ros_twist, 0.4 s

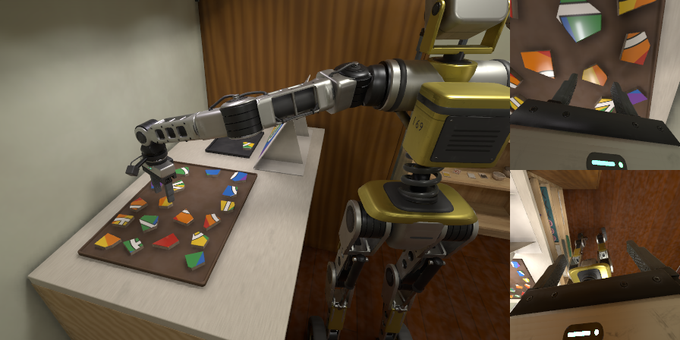R 321 -118 1258, 0 0 -100, 0 -100 0, 110. L 4 746 909, 0 0 -100, 62 78 0, 62. Base. Camera -667 423 1441, 84 5 -54, 5 -100 0

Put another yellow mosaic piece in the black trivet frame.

right_twist: {linear: {x: 0.000, y: 0.000, z: 0.000}, angular: {x: 0.00, y: 0.00, z: 0.00}}
right_gripper: {position: 0.110}
left_twist: {linear: {x: 0.000, y: 0.002, z: -0.013}, angular: {x: 0.00, y: 0.00, z: 0.00}}
left_gripper: {position: 0.062}
cmd_vel: {linear: {x: 0.000, y: 0.000}, angular: {z: 0.000}}
